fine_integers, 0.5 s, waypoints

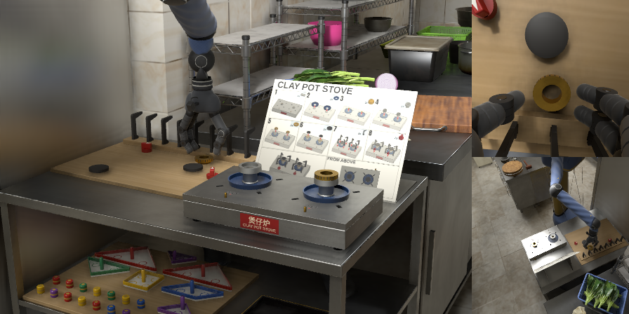R 767 -728 841, 0 0 -100, 45 89 0, 64, tips 0 -44 176, 15 42 178, -15 43 178. Base. Camera -1323 -909 1450, 96 4 -29, 4 -100 -2
76733,-72820,84135,-7332,-30503,3,6417,0,-4416,17644,1517,4248,17818,-1517,4254,17784,0,0,0

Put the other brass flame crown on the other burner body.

76733,-72809,81541,-7574,-30428,-12,5033,0,-3602,17651,1517,3457,17825,-1517,3463,17791,3,65,5
